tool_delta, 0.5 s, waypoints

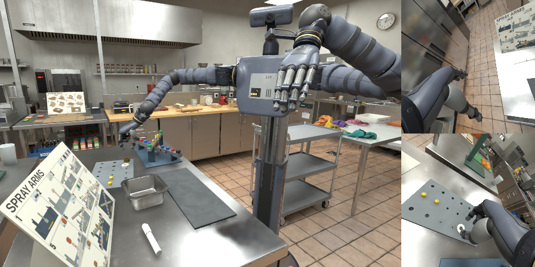R -368 354 1054, -1 100 0, -98 -1 -19, 15, tips 15 26 125, 15 68 126, 6 43 74, -10 40 66, -21 39 60. L 205 64 517, 0 100 0, 60 0 80, 96, tips 15 12 123, 21 -106 124, 4 -106 125, -13 -107 122, -28 -104 102. Base. Camera 1392, 0 26 97, 100 -1 0

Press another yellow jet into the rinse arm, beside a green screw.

R584548558501500475500t500500500i500500500m500500500r500500500l500500500 L500500500 B500500500
